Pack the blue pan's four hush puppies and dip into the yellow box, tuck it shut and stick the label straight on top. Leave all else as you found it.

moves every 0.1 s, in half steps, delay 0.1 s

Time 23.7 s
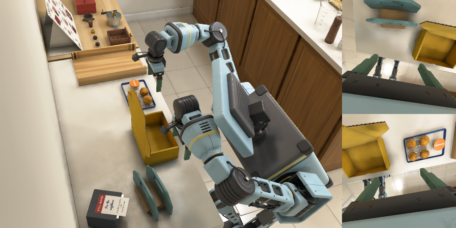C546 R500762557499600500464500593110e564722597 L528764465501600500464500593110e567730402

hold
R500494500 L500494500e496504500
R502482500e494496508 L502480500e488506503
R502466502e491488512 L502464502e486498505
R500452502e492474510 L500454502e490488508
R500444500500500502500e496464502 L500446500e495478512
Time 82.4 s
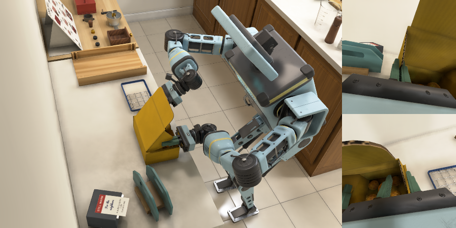C546 R499779537421554471466500594046e521754626 L510788489406496466466499594002e589762441

R474464559517458494500
R460464555518454492500
R457460540518454492520e530472584
R460456517518452492500e520470544
R460452493517452494500e505472508
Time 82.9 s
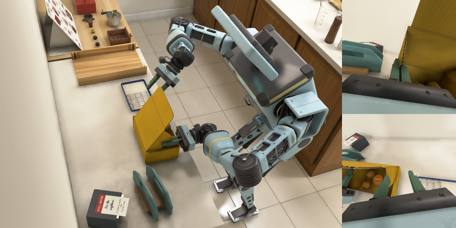C546 R494769549438564454435492576051e527747650 L510788489406496466466499594002e589762441

R458448469515452493500
R463450452518454492500
R471456440518454492500
R485462432518452492500
R500476432517452494500
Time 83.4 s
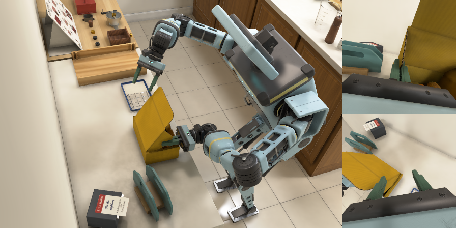C546 R485756541466576444409489539070e525740640 L511788489406496466466499594002e589762441

R514488428517452494500
R526498424517454494500
R535502419517454494500
R537504418517454494500
R538506422515456493500
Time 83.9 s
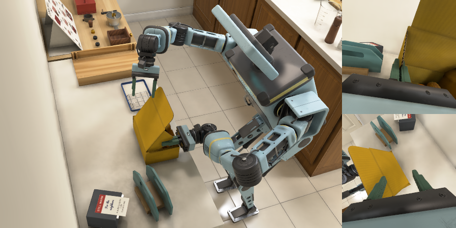C546 R489752521497586449400493494070e523735612 L511788489406496466466499594002e589762441

R532506433513464494500
R522504453510474495500
R511502476
hold
R496500500500500500500
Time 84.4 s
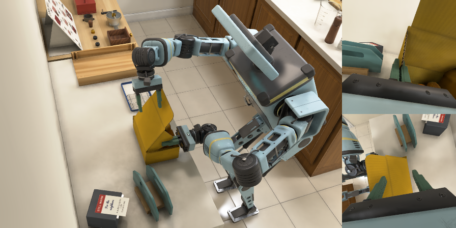C546 R497753506515591460406500465070e530732586 L511788489406496466466499594002e589762441

R497500501
hold
hold
R518504515500504500500e484502543
R538508529499506502500
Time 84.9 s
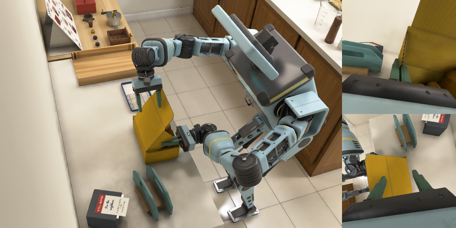C546 R496753506515591460406500465070e530732585 L511788489406496466466499594002e589762441

R543518533
R541528522
R534544513501500498500
R527554508
R513558505500500500500
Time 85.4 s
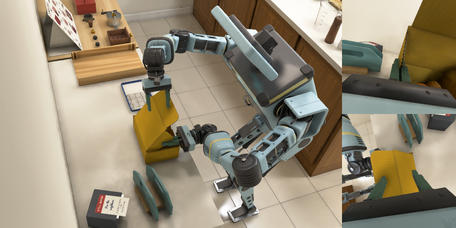C546 R506759512513590459405499468070e524736601 L511789489406496467467500594003e589763441

R500556500499498504500
R494548498499498508500e495518513
R493542497498500510487e496514511
R491534496498500510500e498512512
R486528497498500510483
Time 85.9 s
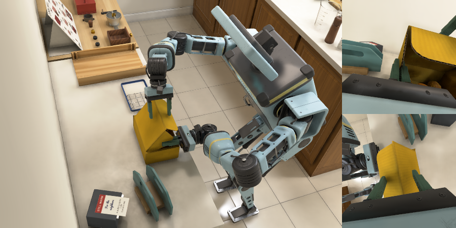C546 R507770512509590458405495468064e522743605 L511789489406496467467500594002e589763441

R486518497497500507500
R493518497499500504495
R494514498
hold
hold
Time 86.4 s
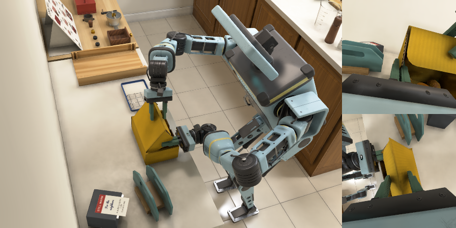C546 R505773511504590456406488469045e522744607 L510789489406496466466500594002e589763441

R498510499502500501490 L500500500500500500513
R498510499502500501490
R502510501503500499490
hold
R500506500501500498507
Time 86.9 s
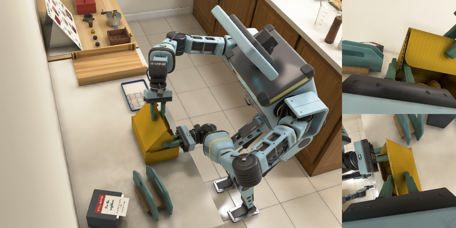C546 R504774511503590456406488469032e522744607 L511789489406496466466500594015e589763441

hold
hold
hold
hold
L521504508
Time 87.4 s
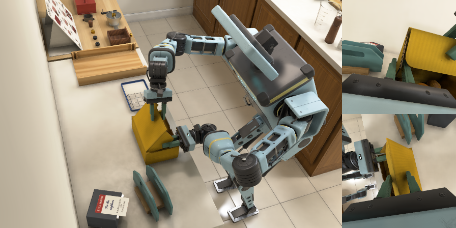C546 R505774511504590456406489469038e522744607 L511789489406496466466500594015e589763441

L551510519
L570510524e501518503
L572502525500498500500e496510505
R506512502499500508500 L565492492500488500500e509514493
R513520505494500521500 L555482446500478500533e538528472
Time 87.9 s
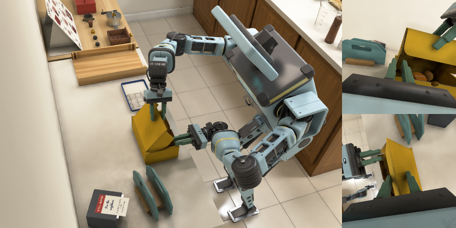C546 R505774511503590456406488469038e522744607 L525790493406497465465500594015e589765441

R519528507490500526500 L534472425489490494500e569502442
R519530507492500522500 L514464433473514486500e589454427
R519530507494500515500 L496460443465530480500e603418425
R519530507 L484464447463534478500
R517530506 L473466453465536478500
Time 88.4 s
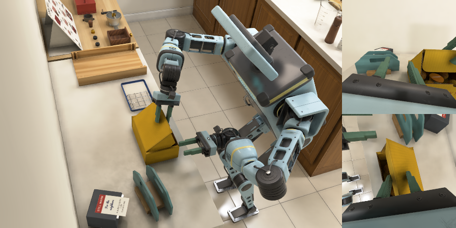C546 R509780513487586450410469470039e521746615 L531783478405499468469518593048e608759426

R515530506 L466470460465536478500
R515530506 L458474463464536476500
R513530505 L452474463464536476500e554444492
R513526505 L450478458466536477500e537450499
R515518506501498498512 L454482453466534477500e523460502
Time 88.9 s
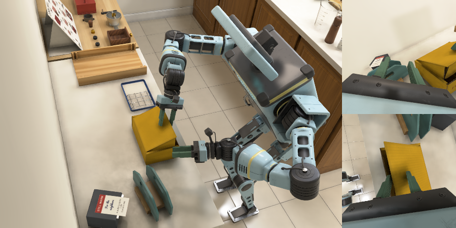C546 R513786514486586450410468470039e521750617 L521775467401514499506552585048e630743418

R515510506 L461490451466536477500e510450508
R515506506501500498521 L466494453465536478500e490428520
R511504504 L475498463472528483500e483428523
L486500475483516489500
L493502485489510494500
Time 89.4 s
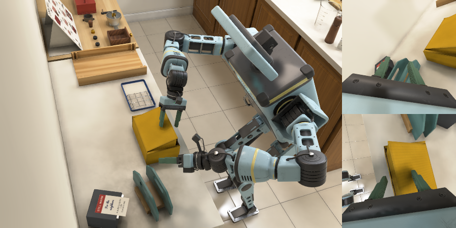C546 R517789515487586450410469470066e521751619 L511772454409536522542570558048e632728422

L492500486493508497500
L492496488494508498500
L494502487493508495500e489480511
L495506485491508495500e490486509
L495506485490508492500e492494505
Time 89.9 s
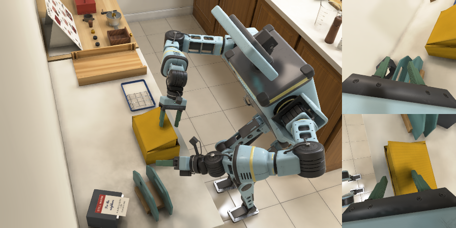C546 R517789515487586450410469470066e521751619 L509772450413541526549572549048e629721425

L493504485492506493500e493500502
L486504469483514489500e482506502
R500502500 L478508449472526483500e466514504
L474510437465534478500e453524506
L474510433463536478500e441532510
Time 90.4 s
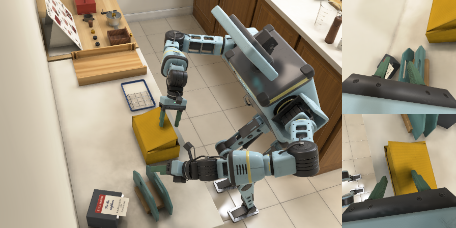C546 R517789515487586450410469470066e521751619 L505774441423555531563573528048e624722426

L475510435465534478500e434536516
L477510440471530481500e431536523
L485506460479518488500e446522518
L494502483491508495500
hold
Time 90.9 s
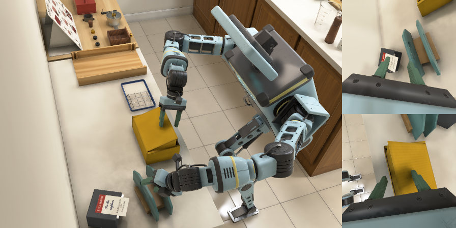C546 R517789515487586450410469470066e521751619 L500776427441574532576564492048e607730430

hold
hold
R502500501 L500500500 B501501500
R504500506 B503502500
R507500509 B505503500
R510500512 B507504500
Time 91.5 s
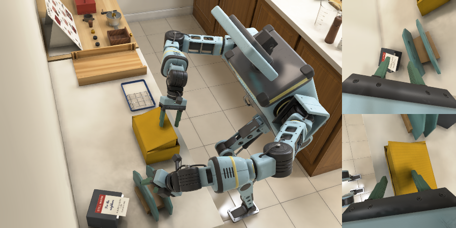C546 R517789516487586450410469470066e520751619 L500776427441574532576564492048e606731430

R513500516 B509506500
R515500518e501492520 B511507500
R516502521 B512507500
R519500524 B513507500
R518502526 B513508500
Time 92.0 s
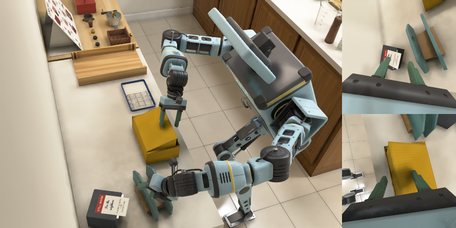C546 R517789515487586450410469470066e517750619 L496776422441574532576564492048e603730425

R517500523 B512508500
R518500520 B512508500
R518500520 B511507500
R515500518 B510506500
R509500516 B508504500
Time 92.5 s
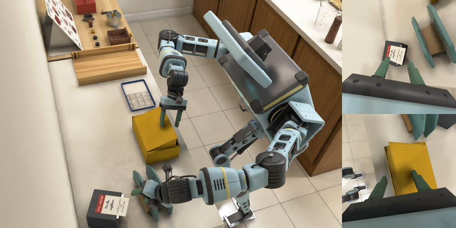C546 R517789515487586450410469470066e513750618 L491776416441574532576564492048e598730419

R508500512 B506503500
R506500507 B503502500
hold
hold
hold
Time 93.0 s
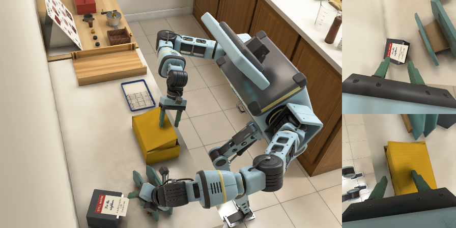C546 R517789515487586450410469470066e511750618 L489776413441574532576564492048e596730417

hold
hold
hold
R500500500501500498500 L497504501
R502504501505500487500 L487524506
R506508502510500474500 L473548509
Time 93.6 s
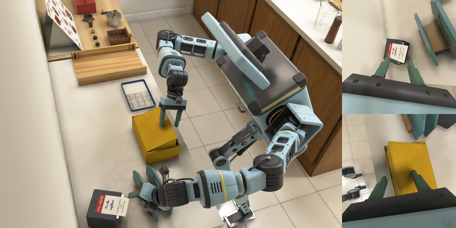C546 R517789515488586451410470470066e511750618 L489776414441574532576564492048e596731417

R506516502512500468500 L466560511
R506520502512500468500 L465560513500498500500
R506522502511500472500 L467558513
R504522501509500476500 L467556513
R502522501507500481500 L469550514
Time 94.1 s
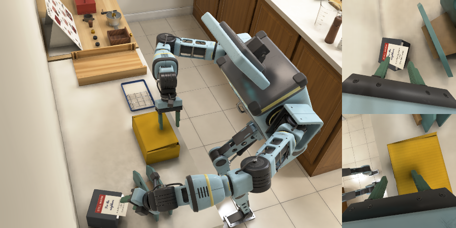C546 R518792516508590458405494468066e511753615 L482789416441574532577564493048e587739421

R502520501505500487500 L472538513
R502512501503500493500 L482514508
L490492503500500500476
L496478499
L496478500
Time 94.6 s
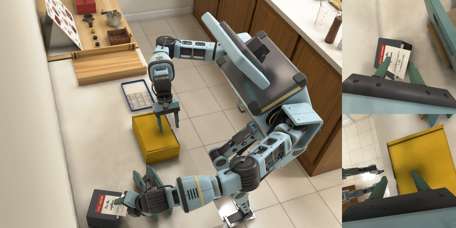C546 R518795516519590461405506468066e510756613 L475797419441574532577564493045e581745425

L494486500499498502469
hold
L496504500500500500500
hold
L496496500
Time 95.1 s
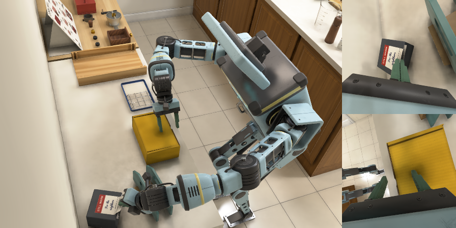C546 R518795516518590461405506468066e510756613 L475794419441574531577564493000e581743425

L498478499500500506500
L498454499502500511500
L498436499503500516500
L496430500502500518500
L494424500501500520500
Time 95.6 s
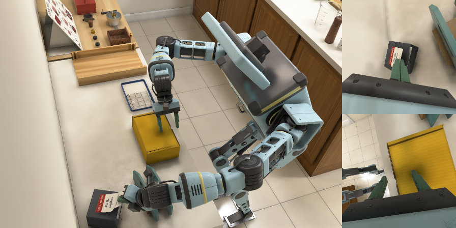C546 R518795516519590461405506468066e510756613 L475786419436569532572569494000e584740423

L489424500501500520500
L482432502502500518500
L476442502501500513500
L482468502502500507500
hold
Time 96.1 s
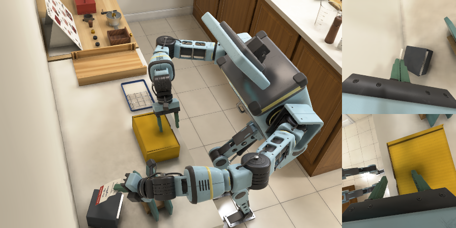C546 R518795516518590461405506468066e510756613 L471767420425558533560580494000e586736422

hold
hold
hold
hold
R502484501503510497500 L511500517499498508500e531486480
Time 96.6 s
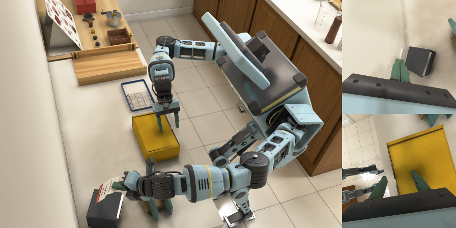C546 R518795516519590461405506468066e510756613 L470766420425557533559581495000e586736423

R500458500503520497500 L525500537500496517500e562480461
R496438499503528499500 L536500548500496522500
R490436498503534499500e502454501 L540502558502496524500
R481438495505538498500e503448493 L543500567502494529500
R474454495510544497500 L548502576501494530500
